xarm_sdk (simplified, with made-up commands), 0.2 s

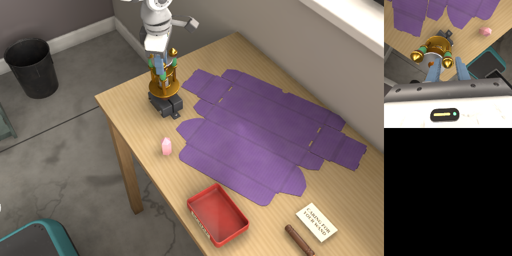R 680 -31 200, 1 0 -100, -69 -72 -1, 31. Camera 292 -730 926, 36 51 -78, 82 -58 -1
arm.set_servo_cartesian([680.2, -30.7, 199.6, -179.7, -0.1, -44.0])
arm.set_gripper_position(241)

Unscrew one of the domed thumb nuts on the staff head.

arm.set_servo_cartesian([680.4, -30.6, 200.3, -179.7, -0.1, -74.0])
